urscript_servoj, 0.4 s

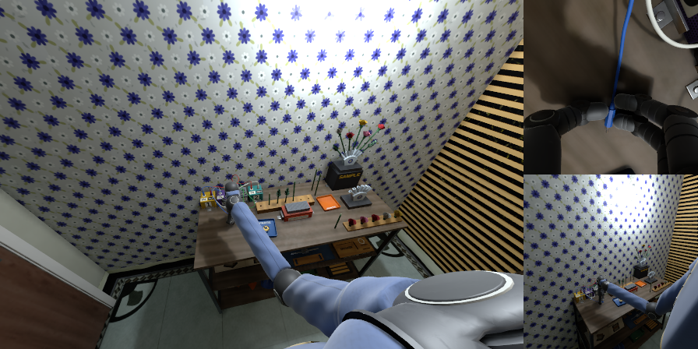R joints 24 -1 -14 81 18 -105 44, 831 -116 3, 0 0 -100, 67 -74 0, 6, tips 0 -15 159, 15 14 160, -15 14 160. Torso joints 933. Base. Head -20 38. Camera 138 -33 900, 74 -27 -62, -34 -94 0
servoj([0.4134, -0.0203, -0.2511, 1.4127, 0.3201, -1.8289, 0.7668])
rq_move(245)
set_thumb([0.000, -0.015, 0.159])
set_index([0.015, 0.014, 0.160])
set_middle([-0.015, 0.014, 0.160])
set_torso([0.933])
set_base([0.000, 0.000, 0.0000])
set_head([-0.3516, 0.6664])

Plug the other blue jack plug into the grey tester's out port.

servoj([0.4137, -0.0213, -0.2508, 1.4086, 0.3201, -1.8253, 0.7666])
rq_move(246)
set_thumb([0.000, -0.017, 0.159])
set_index([0.015, 0.006, 0.161])
set_middle([-0.015, 0.015, 0.160])
